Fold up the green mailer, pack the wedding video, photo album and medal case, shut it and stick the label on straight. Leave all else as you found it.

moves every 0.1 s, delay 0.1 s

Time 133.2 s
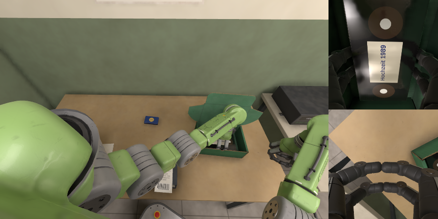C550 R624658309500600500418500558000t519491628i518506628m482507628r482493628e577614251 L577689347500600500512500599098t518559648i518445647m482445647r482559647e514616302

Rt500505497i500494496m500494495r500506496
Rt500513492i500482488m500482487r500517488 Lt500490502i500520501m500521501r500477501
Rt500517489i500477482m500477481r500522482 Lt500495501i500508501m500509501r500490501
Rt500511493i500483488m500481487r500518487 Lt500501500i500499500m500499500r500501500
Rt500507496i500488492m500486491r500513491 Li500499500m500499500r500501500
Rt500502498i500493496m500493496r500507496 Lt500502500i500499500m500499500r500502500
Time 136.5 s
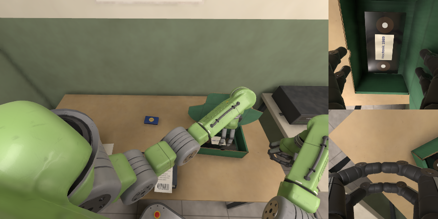C550 R624658309500600500418500558000t518493627i518504627m482505627r482494627e577614251 L574664347500600500509500600124t518570647i518430646m482430647r482570647e511611301

Rt501505497i500491494m500490494r500510494 L457504503500487500500
Rt501501500i500497498m500496498r500504498 L451505503500486500500
Rt500496502i500503502m500502502r500498502 L448505503499485500500e468516491
Rt500496502i500504502m500503502r500497502 L447505503499485501500
L448505503500485501500
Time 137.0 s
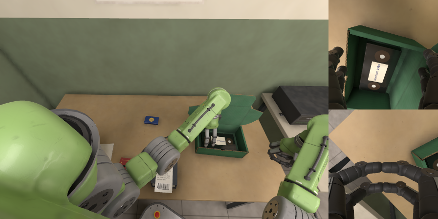C550 R624658309500600500418500558000t519492628i518505627m482506627r482493628e577614251 L551666349501600500485500599126t518574647i518426646m482426647r482574647e495619296

Rt500505497i500494496m500494495r500506495 L448506503500485501500
Rt500513492i500483488m500483487r500517487 L448506503499485501500
Rt500517489i500477482m500478482r500523481 L448505503499485501500
Rt500511493i500483488m500483488r500518487 L449505503500485501500
Rt500507496i500488492m500488493r500512492 L449505503500485501500
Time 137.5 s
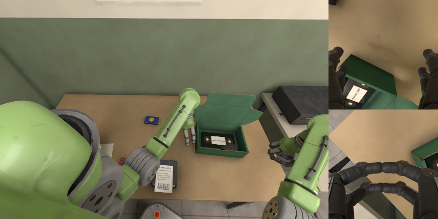C550 R625658309500600500418500558000t519494627i518505627m482505626r482494626e577614251 L523669351501600500458501591126t518574647i518426646m482426647r482574647e479624289

Rt500502498i500493496m500494497r500507496 L449506503500485501500
Rt500498501i500499500m500499501r500501500 L450505503500485501500
Rt500496502i500504502m500504502r500497502 L455505502500486501500
Rt500497502m500504502 L461504502500488501500e491506494
Rt500499500i500501500m500501500r500500499 L470503501500492501500
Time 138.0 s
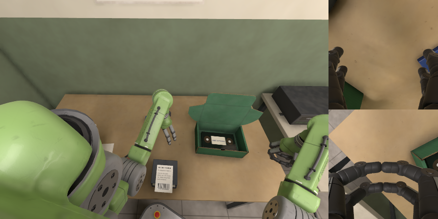C550 R625658309500600500418500558000t519491628i518505628m482506628r482493628e577614251 L496672353501600500434501575126t518574647i518426646m482426647r482574647e469626282

Rt500508495i500488492m500487492r500512492 L480501501500495500500
Rt500515489i500478483m500478483r500522483 L490500500500497500500
Rt500514490m500479484
Rt500509494i500486490m500485489r500515490
Rt500505498i500491495m500490494r500510495 L500499500
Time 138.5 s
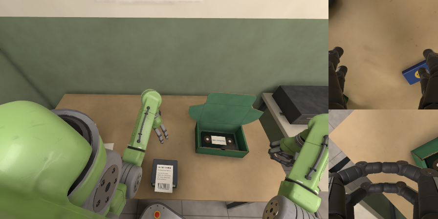C550 R625657309500600500418500558000t519494627i518504626m482506627r482494626e577614251 L486672353501600499427501568126t518574647i518426646m482426647r482574647e467627281

Rt500501500i500497499m500496498r500504499e500497500 Le500500501
R499495499t500496502i500503502m500502502r500498502e501494501 L499496499e500496500
R499488499i500504502m500503502r500497502e501489501 L500488499e500490501
R500481499e501483502 L500481499e501485502
R500478499t499505497i500494496m500493495r500506496e501481501 L500478499e501482502
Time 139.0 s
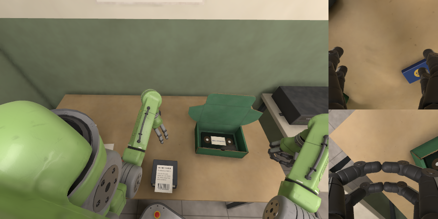C550 R625657309500600500418500558000t519490629i518506628m482507629r482493628e577613251 L486672353501600499427501569126t518574647i518426646m482426647r482574647e467627281

R499480499t499513493i500483488m500483487r500517488e501481501 L499480499e500481501
R499486499t500517489i500477482m500477481r500522482e500484501 L499486499e500483500
Rt500512493i500482487m500481486r500519486e500491500 L499494499e500490500
Rt500507495i500487491m500487491r500513491
Rt500502498i500493496m500493496r500507496
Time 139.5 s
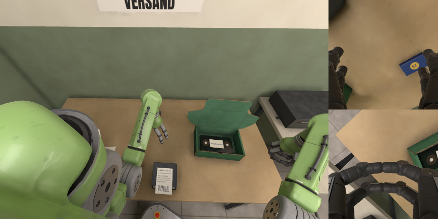C550 R625657309500600500418500558000t518494627i518505627m482505627r482494627e577614251 L486672354500600500427501569126t518574647i518426646m482426647r482574647e467627281

Rt500498500i500499499m500499499r500501499
R499498499t500495502i500504502m500503502r500497502
Rm500503502r500497502 B500499501
Rt500498501 B499493506
R500499499t500508496i500490494m500489494r500510494 B499483515
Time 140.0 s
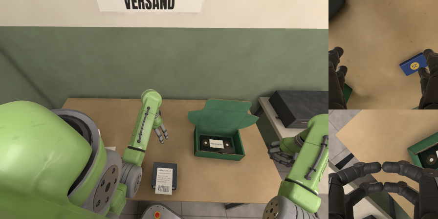C550 R625657309500600500418500558001t518490629i518507629m482508629r482492628e577614251 L486672353501600500427501569126t518574647i518426646m482426647r482574647e467627281

Rt500515490i500480485m500479484r500520485 B499472524
Rt500516489i500478482m500477481r500522482 B498462533
Rt500510493i500484488m500484487r500517488 B498453540
Rt500505496i500490493m500489492r500511493 B498447546
Rt500501499i500495497m500495496r500506497 B499442550
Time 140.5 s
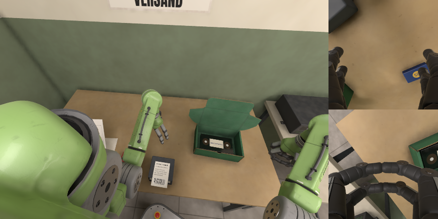C550 R625657309500600500418500558000t518494627i518504627m482505627r482494627e580613250 L487672353501600500427501569126t518574647i518426646m482426647r482574647e469627278

Rt500497502i500502501m500501501r500499501 B499440552
Rt501496502i500504502m500503502r500497502 B499440552
B498443550
Rt500503498i500496498m500496497r500504497 B498448547
Rt500511493i500485490m500484489r500515489 B499454541
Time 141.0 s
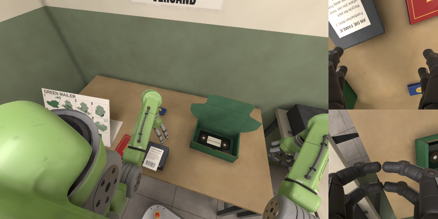C550 R625657310500600500418500558002t519490629i518507628m482508629r482492629e577613252 L486672354500600500427501569126t518574647i518426646m482426647r482574647e467627281

Rt500517488i500477481m500477480r500523481 B499461534
Rt500512492i500482486m500482485r500518486 B499471525
Rt500508495i500487491m500487490r500513491 B499482516
Rt500503498i500492495m500492495r500508495
Rt500499500i500498499m500498499r500502499
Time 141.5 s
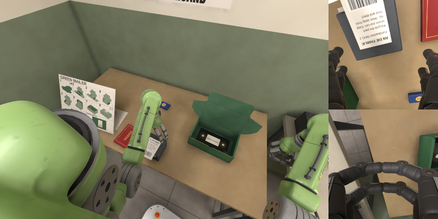C550 R624657310500600500418500558000t519494627i518504627m482505627r482494626e576613252 L486672354500600500427500569126t518574647i518426646m482426647r482574647e465627282

Rt500496502i500504502m500503502r500497502
Rm500503502r500497502
hold
Rt500506497i500491495m500491494r500509495 L502498498
Rt500514491i500481486m500480485r500520486
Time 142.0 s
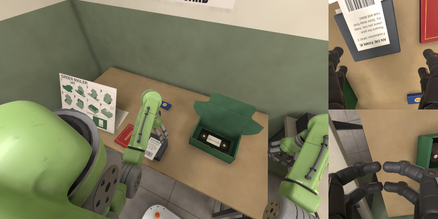C550 R625657309500600500418500558002t519490629i518508629m482508629r482492628e578613251 L487673353501600499427501569126t518574647i518426646m482426647r482574647e468627280

Rt500516489i500478482m500477481r500523482
Rt500510493i500484488m500483487r500517488
Rt500506497i500489493m500488493r500511493
Rt500502499i500495497m500494497r500506497 L498500500
Rt500497502i500501501m500500501r500500501 L493501500500499500500
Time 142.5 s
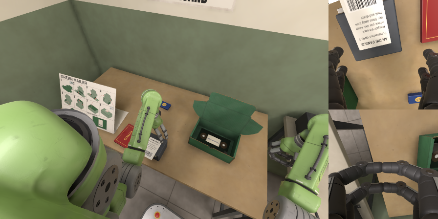C550 R625657309500600500418500558000t519494627i518504627m482505627r482494627e577613251 L486672353501600500427501569126t518574647i518426646m482426647r482574647e467627281

Rt500495502i500504502m500503502r500497502 L485502502500498500500
L475505504500496500500
Rt500502499i500497499m500497498r500502498 L467507506500495500500
Rt499511493i500485490m500485489r500514490 L460508507500494500500
Rt499517488i500477482m500477481r500523482 L455509508501493501500
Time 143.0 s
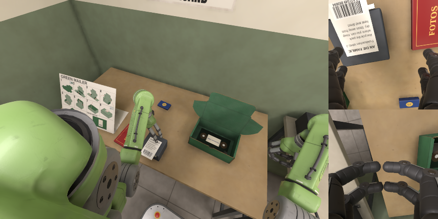C550 R625657309500600500418500558001t519490629i518507628m482507629r482492628e577613251 L476675356501600499424501565126t518574647i518426646m482426647r482574647e465628281

Rt500513491i500482485m500480484r500520485 L453509509501493501500
Rt501508495i500487491m500486490r500514491 L453509508500493501500
Rt501504498i500492495m500491495r500509495 L457510508500493501500
Rt500500501i500498499m500497498r500503499 L463511507501494501500
Rt500496502i500504502m500503502r500497502 L472516505501496501500
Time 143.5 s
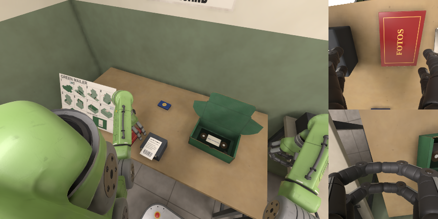C550 R625657309500600500418500558000t519493627i518504627m482505627r482494627e577613251 L452680361501600499416501554126t518574647i518426646m482426647r482574647e461630286

Ri500504502 L482522503501497501500
Rm500502501 L491521501
Rt500506496i500491494m500490494r500509494 L497515499
Rt500514491i500481486m500480485r500520486 L500507499
Rt500516489i500478482m500477481r500523482 L501501499500500500500
